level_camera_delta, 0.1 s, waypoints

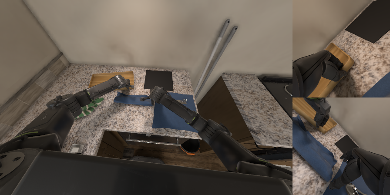R 41 560 388, 0 100 1, -2 -1 100, 71, tips 12 -3 105, 18 81 106, 3 81 106, -10 81 103, -23 81 89. L -145 607 530, 0 100 4, -9 4 -99, 0, tips 13 -33 103, 17 -46 106, 2 -44 104, -11 -42 101, -23 -40 92. Base. Head 6 54. Camera 1542, 0 81 58, 100 0 0

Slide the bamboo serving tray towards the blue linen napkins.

R500500500500500500499t500500500i500500500m500500500r500500500l500500501 L531499487500500499500t502470483i499522489m502508496r501503499l500499499 B500500500 E499500
